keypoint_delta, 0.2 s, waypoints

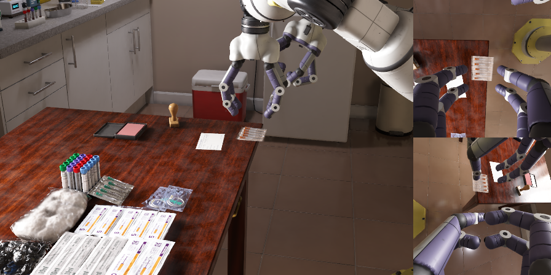R 242 541 1751, -49 79 -37, -87 -41 29, 0, tips 0 0 234, 29 18 173, -29 18 173, -29 -18 173. L 142 566 1592, 0 100 0, 98 0 -22, 79, tips 29 53 235, 29 -52 234, -29 -52 234, -29 52 235. Camera 660, 0 39 92, 100 0 0

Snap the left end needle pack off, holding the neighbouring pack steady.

R500500500t500500500i500500500m500500500r500500500 L500500500464501508535501491t500462505i500511507m500511507r500488508
